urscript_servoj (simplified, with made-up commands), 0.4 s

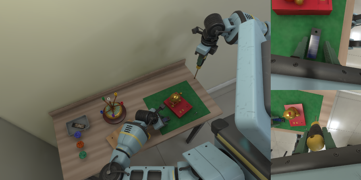R joints 131 15 -84 80 -77 102 -137, 522 -48 1087, -2 0 -100, 41 -91 -1, 33. L joints 75 65 -71 117 -88 54 -49, 406 205 805, 1 -58 -81, -100 -1 -1, 42. Torso joints 407. Base. Camera 86 445 1769, 51 -15 -84, -38 -92 -7
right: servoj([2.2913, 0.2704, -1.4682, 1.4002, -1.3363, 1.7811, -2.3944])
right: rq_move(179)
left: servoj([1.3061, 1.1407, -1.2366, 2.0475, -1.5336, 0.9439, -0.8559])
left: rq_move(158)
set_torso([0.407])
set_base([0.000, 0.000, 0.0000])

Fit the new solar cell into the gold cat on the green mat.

right: rq_move(220)
left: servoj([1.3016, 1.1406, -1.2381, 2.0486, -1.5426, 0.9356, -0.8457])
left: rq_move(204)
